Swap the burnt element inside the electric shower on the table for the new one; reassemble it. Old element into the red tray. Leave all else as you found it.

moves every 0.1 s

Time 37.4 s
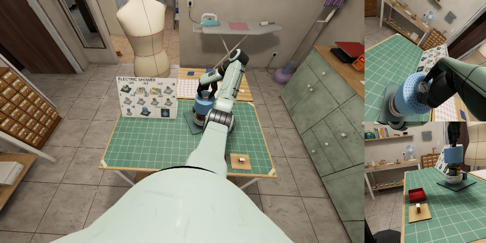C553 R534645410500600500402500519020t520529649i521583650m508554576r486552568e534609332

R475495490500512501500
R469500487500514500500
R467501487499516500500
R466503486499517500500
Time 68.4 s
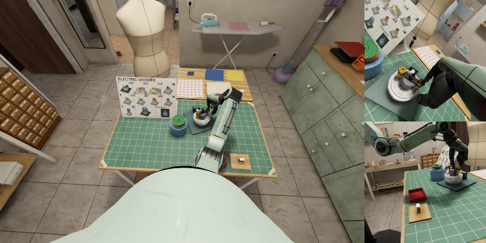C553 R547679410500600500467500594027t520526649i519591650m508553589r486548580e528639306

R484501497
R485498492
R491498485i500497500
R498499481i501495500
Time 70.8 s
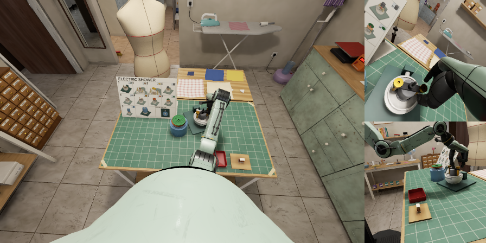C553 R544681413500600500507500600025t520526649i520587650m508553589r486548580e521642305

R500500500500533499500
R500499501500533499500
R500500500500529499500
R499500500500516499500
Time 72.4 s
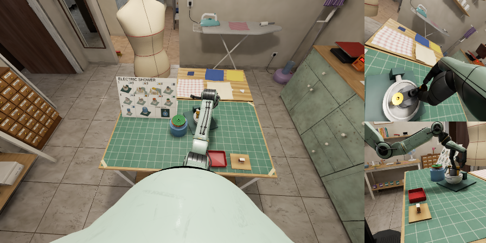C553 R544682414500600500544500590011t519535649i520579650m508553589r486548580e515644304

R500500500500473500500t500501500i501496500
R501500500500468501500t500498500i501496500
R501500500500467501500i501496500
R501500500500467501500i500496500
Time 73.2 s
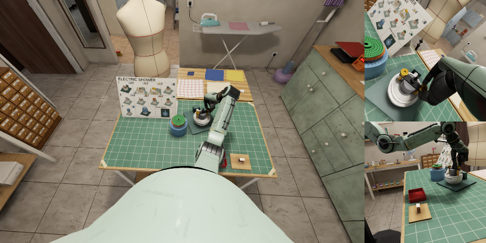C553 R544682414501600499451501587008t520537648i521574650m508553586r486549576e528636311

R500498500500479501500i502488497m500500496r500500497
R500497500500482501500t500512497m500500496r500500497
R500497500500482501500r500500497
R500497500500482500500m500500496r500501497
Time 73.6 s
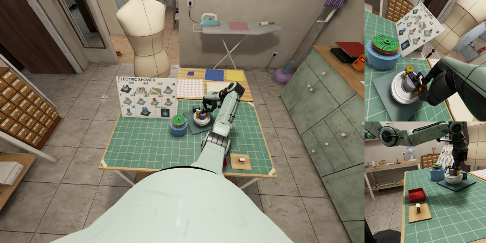C553 R544681413500600500428500569008t520536648i522574650m508553582r486548573e533627317

R500497500500482500500t501512497m500500496r500501497
R500497500500482500500
R500497500500483500500i501489496m500500497r500501497
R500497500500485500500
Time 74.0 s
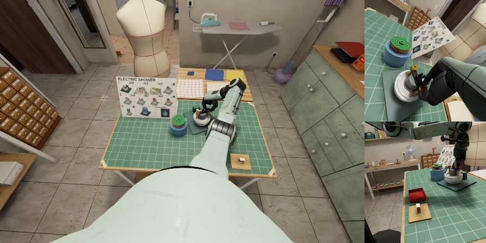C553 R544681413500600500412500548008t520536648i521574650m509553578r486550570e537616325

R500497500500487500500m500501498r500501498
R500497500500489500500r500501498
R500497500500494500500
hold
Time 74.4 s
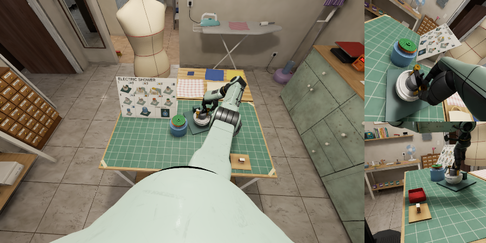C553 R544681413500600500407500536008t520536648i521574650m509554576r486551567e539605331

hold
hold
Rt500508498i501493498
R500498499500501500500t500502500i500498500
Rt500499500i500501500
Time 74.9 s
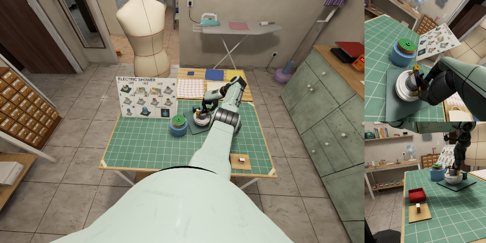C553 R544681413500600500407500537010t520535649i521575650m509554576r486551567e539606331

R500500499500502500500
R500501500500507500500t500499500i500501500
R500502500499511500500t500499500i500501500
R500501499499513500500t500496500i499504500
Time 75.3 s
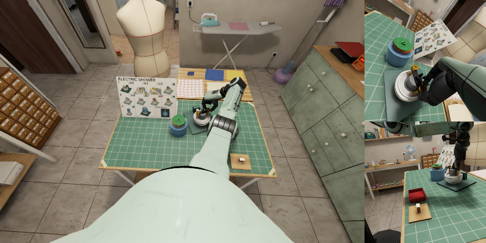C553 R544681414500600499412500548012t520534649i521576650m509554576r486551567e538612327

R500501499500514500500t500495500i499505500m500498504r500498505
R500501499501514500500t499496500i499505500m500499504r500497507
R500500500500518500500m499499509r500498509
R500500500500524500500m499501506r500499507
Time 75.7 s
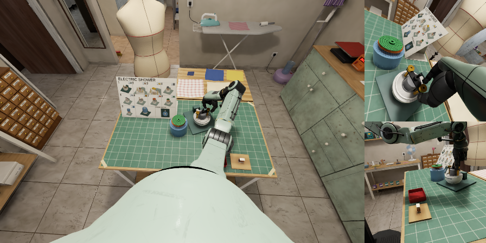C553 R544681414500600499428500569018t519530649i520582650m508552583r486548575e535624320

R499501500500528500500m500500504r500500505
R499501500500531500500m500500503r500500503
R499500500500533499500m500500503r500500502
R499500500500534499500
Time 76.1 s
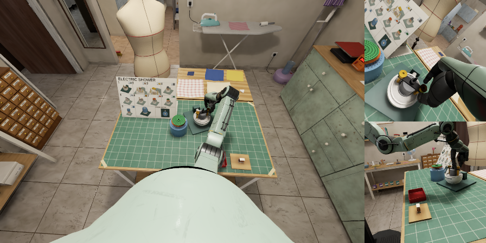C553 R544681414500600499469501595019t519530649i520582650m508552587r486548579e527637310

R500501500501534499500m500500503
R500501500501533499500
R500501500500532499500m500500502
R499500500499532499500
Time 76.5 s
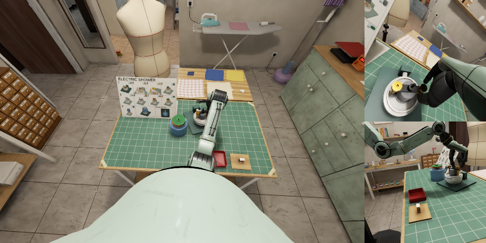C553 R544681413499600500520500598018t519530649i520582650m508552589r486548580e519644303

R499500501500532499500
R500501501500529499500
R500501500499517499500
R500500500499505499500
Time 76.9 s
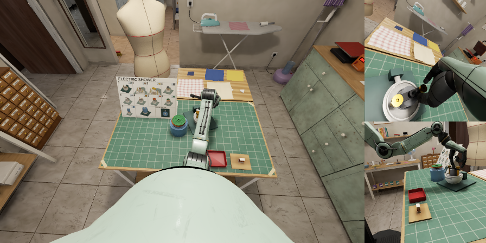C553 R545681413500600500551500586018t519529649i520582650m508552589r486548580e514644304

hold
hold
Rt500503500i500498500
R499501500t500506500i500495500
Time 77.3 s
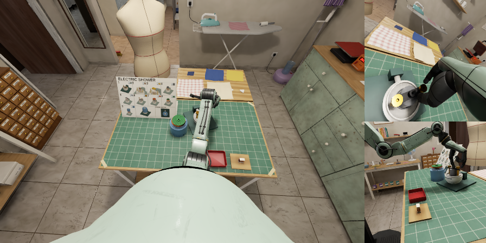C553 R544681413500600500551500586017t519531649i520581650m508552589r486548580e514644304

R499501500500499500500
Rt500505500i501495500
R501500500500499500500t500504500i501495500
R501500500500496500500t500504500i501495500
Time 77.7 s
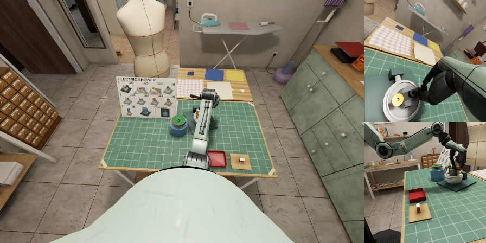C553 R544681414500600500549500587009t519536649i521576650m508552589r486548580e514644304

R500500500500485500500t500499500i500495500
R500500500500473500500t500505499i500496499
R501500500500468501500t500509497i501491497m500500497r500500497
R500500499500467501500t501514496i502488496m500500496r500500496
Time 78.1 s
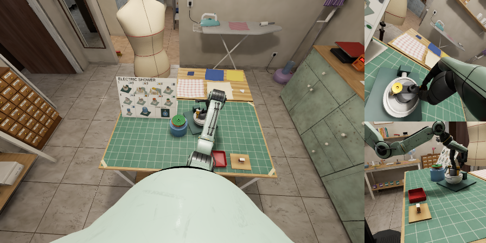C553 R544682414500600499511501599008t520537649i521575650m508553588r486548578e518644304

R500500500500466501500i502488496
R500499500500466501500t500513497i502487496m500500496r500500496
R500499500500467501500m500500496
R501499500500468501500r500500497
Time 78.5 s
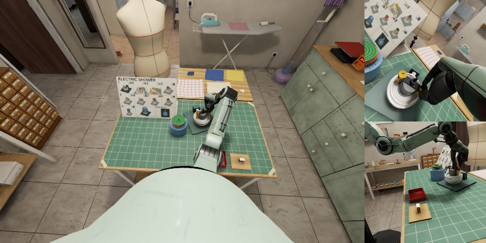C553 R544682413501600499461501592007t519537649i521574650m508553583r486548574e526638309

R501499500500473501500t501513496m500500496r500501497
R500498500500479501500
R500498500500482501500m500500496r500501497
R500497500500482501500
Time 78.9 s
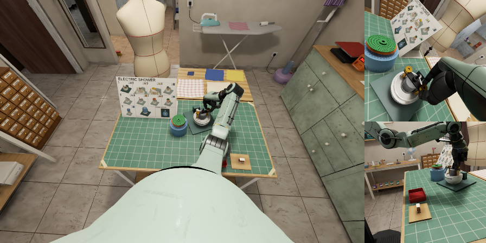C553 R544681413500600500433500575007t519537649i521574650m508553579r486549570e532630315

R500497500500482500500m500500497r500501497
R500497501500482500500
R500498500500482500500m500501498r500502498
R501499500500483500500
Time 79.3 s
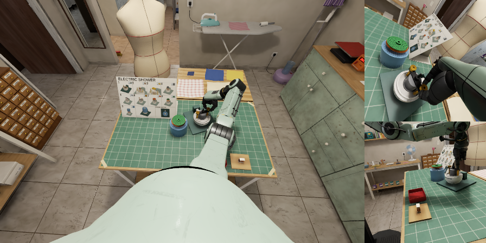C553 R544681414500600500415500553007t519537648i521574650m508553576r486551568e536620323

R500500500500485500500
R500500500500487500500
R500499500499489500500
R500498500499494500500
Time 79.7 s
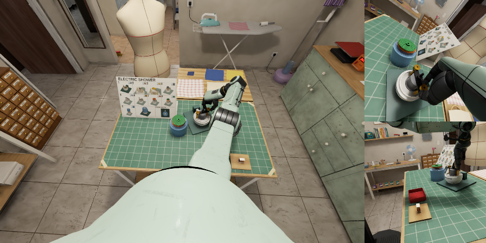C553 R544681414500600500407500536007t519537648i521574650m508554576r486552567e539606331

R500499500500498500500
hold
hold
R500486500
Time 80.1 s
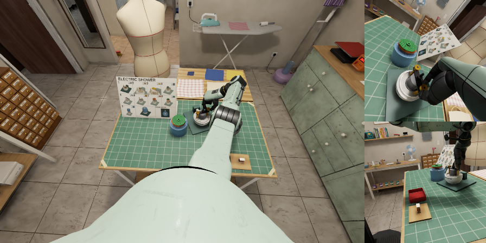C553 R544680413500600500407500536007t519537648i521574650m508554576r486552567e540604332

R501473500500501500500
R505472500500506500500
R509479499500511500500
R514489499500515501500
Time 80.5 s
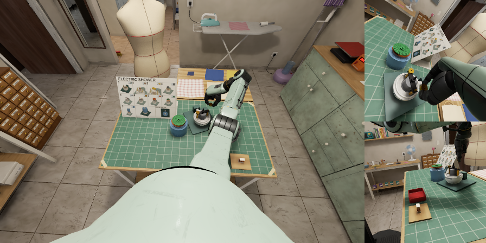C553 R547669414500600500411500546007t519537648i521574650m508554576r486552567e539612328

R517497499499517501500
R518502500499518500500
R518505500500519500500
R517509499501519500500
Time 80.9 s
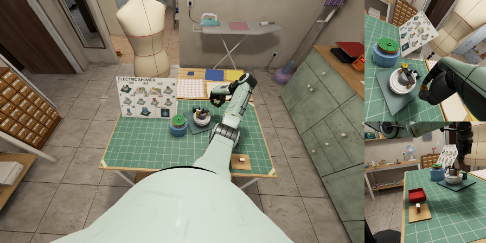C553 R555670413499600500428500569007t519538648i521574650m508554576r486552567e540618322

R516516499500518499500
R516530499500517499500
R515543500500516500500
R514551500500515500500
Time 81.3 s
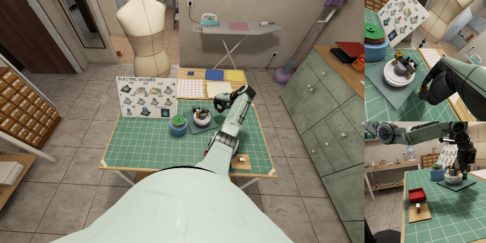C553 R562685413499600499448501586007t519538648i521574650m508554576r486552567e540624317

R513552500501514499500
R511549499501512499500
R510544499501511499500t503513497
R507537500501508499500
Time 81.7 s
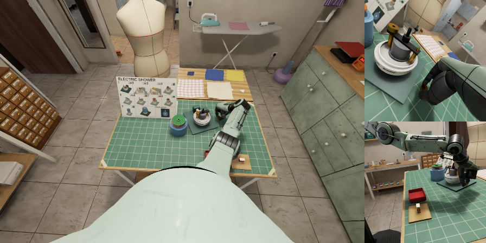C553 R567706413499600499465501594007t519537648i521574650m508554576r486552567e541625316

R503528500501504499500
R501520501
R500511500
R500503500
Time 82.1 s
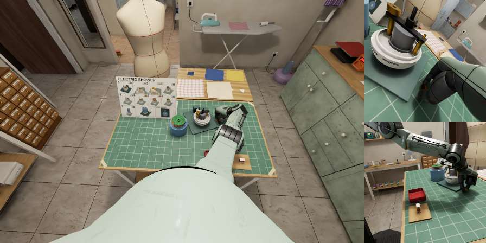C553 R568713413499600500467500594007t520537649i521574650m508554576r486552567e544619320

hold
hold
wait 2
Rt500507498i501494498
R500501500500499500500t500501500i500500501
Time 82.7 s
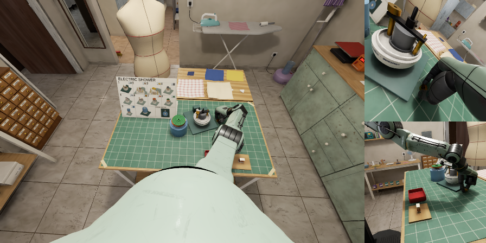C553 R568713413500600500466500594008t520537649i521574650m508554576r486552567e544619320

Rt500499500i500501500
R500501500500501500500
Rt501499500i500501500
R500500500499499499500t500499500i499502500
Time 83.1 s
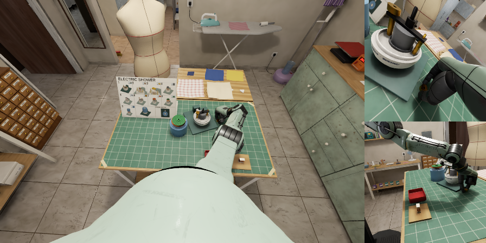C553 R568713413500600500467500594010t520535649i521575650m508554576r486552567e544619320

R500494500t500495500i499506500m500500501r500500501
R500487500500500500500t500494499i499508499m500500502r500498505
R499483500t500496500i500505500m500499508r500497508
R498477500500501500500i500502500m500500507r500497508
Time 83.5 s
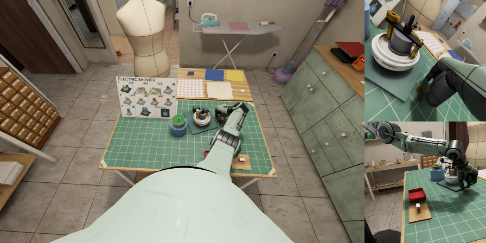C553 R568709413500600500466500594019t520530649i520582650m508553579r486550572e541624316

R497473499500502500500m500500507r500499507
R496472499500502500500m500500503
R494469499500503500500m499500503r500500503
R492463499499504501500m499500503
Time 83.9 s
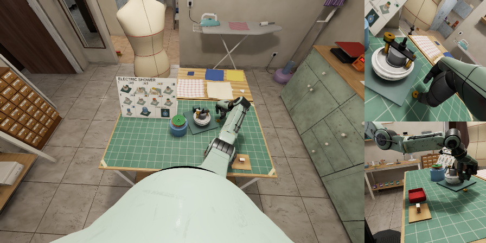C553 R566696413501600500469500595019t520530649i520583650m508553585r486548579e537632311

R490458499499505501500
R488455499500506500500m500500502
R484456499500508500500m500500502
R478464498499511500500
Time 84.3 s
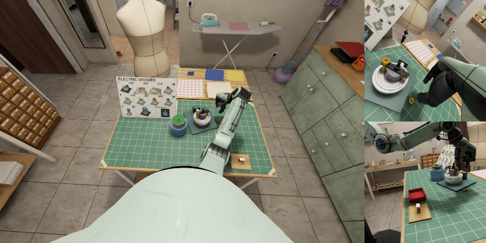C553 R561676412500600501479499598019t520530649i520583650m508553588r486548579e533636308

R473474497499514501500m500500502
R470486496499516501500
R469493496499517500500
R468496496500517500500
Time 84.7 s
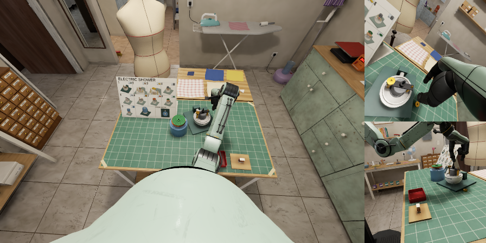C553 R548669410500600500503500600019t520530649i520583650m508553590r486548579e523642305

R468498496500517500500
R469499496499516500500
R469499496499516500500
R470499496500516499500
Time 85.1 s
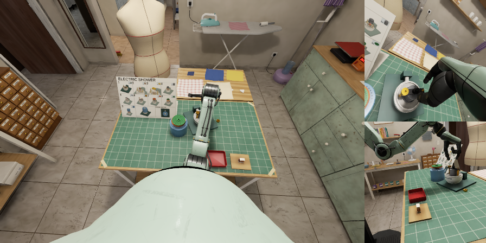C553 R534668408500600500529500596019t520530649i520583650m508553590r486548579e513646302

R474503496500514499500
R483509498499509500500
R492512499499504500500
R498509500
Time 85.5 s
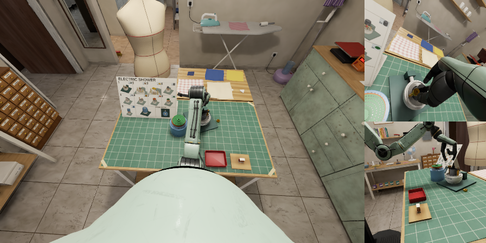C553 R526671407500600500543500590019t520530649i520583650m508553590r486548579e508648300

R500503500
hold
hold
R499512500
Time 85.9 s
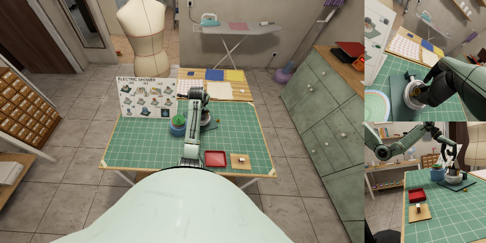C553 R526672407500600500543500590019t520530649i520583650m508553590r486548579e507648299

R499523501
R500525500
R500519500501501500500
R500511500
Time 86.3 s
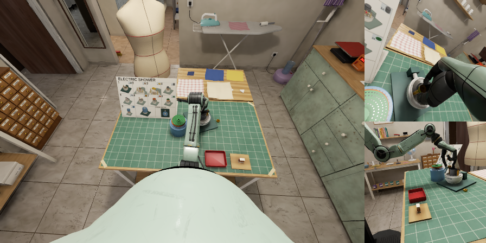C553 R526681407500600500543500590019t520530649i520583650m508553590r486548579e507649296

hold
hold
R500500500500499500500t500503500i500498500
Rt500506500i500495500
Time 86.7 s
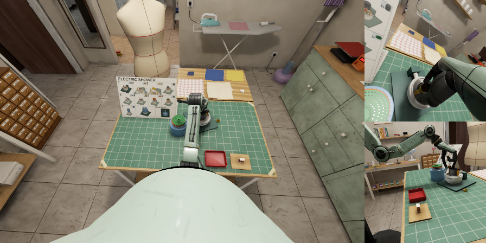C553 R526682407500600500543500590018t520530649i520583650m508553590r486548579e507649296

R500499500500499500500
R500499500t499506500i500495500
R500500500500499500500t499505500i500495500
Rt500500499i501495500
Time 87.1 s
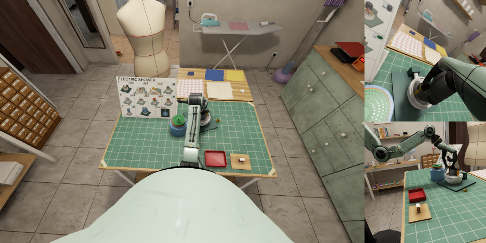C553 R526682407500600500542500591010t520536649i521577650m508553590r486548579e507649296

R501500500500499501500i500497500
R501500500500496501500t500510497i501493498m500500499r500500499
R500500500500485500500t501519495i502485495m500499496r500500497
R500500500500474500500t502526493i504480493r500500496
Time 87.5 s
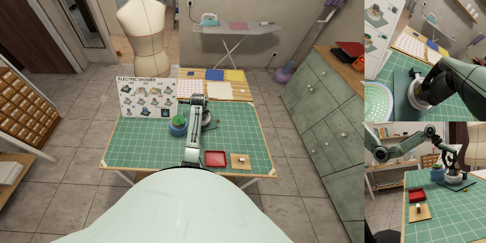C553 R526682407500600500532500595008t520536649i521574650m508553589r486548578e508650296

R500499500500468500500m500500496
R501499500500467500500t501523493m500500496r500500497
R501500501500467501500i502480493m500500496r500500497
R501500501500470501500m500500496r500500497
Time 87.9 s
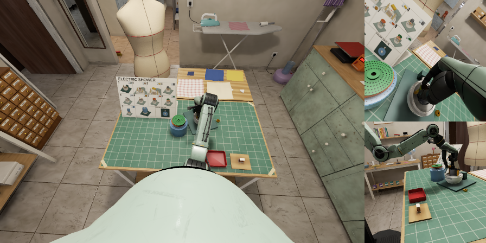C553 R526682407501600499483501599006t520538649i522574650m508552583r486548574e514648298

R501499501501481501500m500500496r500501497
Rm500500496r500501497
hold
Rm500501497r500501497
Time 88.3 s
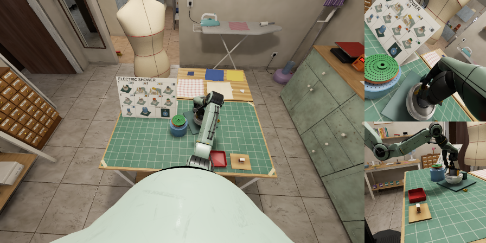C553 R526682407500600500467500594006t521538649i521574650m508552579r486549571e517646300

Rt500517495i502485495
Rt500506499i501495499m500500501r500500501
R500500501500499500500t500499500i500501500
R500500501
